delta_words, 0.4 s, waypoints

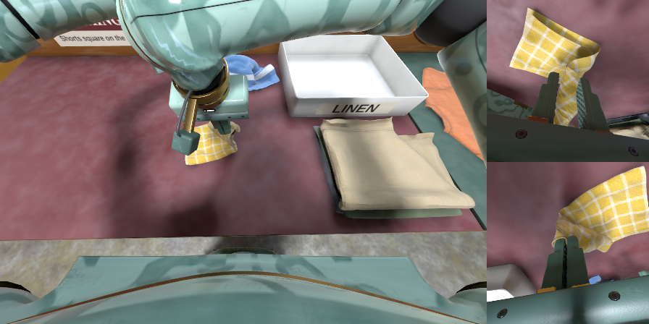R -40 268 223, 9 97 24, -100 9 1, 2. L -131 299 354, 27 88 -38, 82 0 58, 22. Base. Head 0 62. Camera 404, 0 88 47, 100 0 0

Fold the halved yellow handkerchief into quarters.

R right 60 tipaway 0 open 1 L up 1 away 1 B500500500
